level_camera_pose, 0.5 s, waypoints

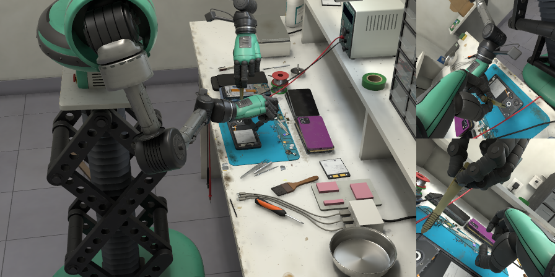R 163 1072 1591, 59 79 19, 75 -62 25, 16, tips 17 25 106, 17 68 107, 6 44 74, -10 41 66, -21 39 60. L 85 992 1674, 4 100 -3, 5 3 100, 4, tips 16 -38 124, 24 -57 125, 6 -58 125, -10 -43 56, -22 -42 51. Base. Camera 1888, -1 58 81, 100 1 0
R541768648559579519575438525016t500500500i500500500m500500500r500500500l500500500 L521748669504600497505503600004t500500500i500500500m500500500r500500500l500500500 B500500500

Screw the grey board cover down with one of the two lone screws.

Rt500499501 L522749669504600497505503600000t500489496i498506499m500506498r499500501l501501500
